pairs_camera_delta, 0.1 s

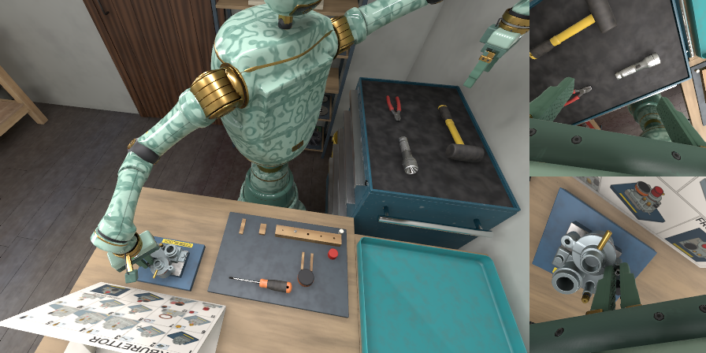R -352 257 756, 0 60 80, -81 47 -36, 8. L 596 -284 701, 0 60 80, -75 53 -40, 110. Base. Camera 867, 0 -60 -80

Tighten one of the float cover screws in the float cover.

R: position x=-1 y=+0 z=-1 rotation rx=-0.4 ry=+15.6 rz=+20.8 grip=-8 | L: position x=+0 y=+0 z=+0 | base forward=+0 left=+0 turn_left=+0.0
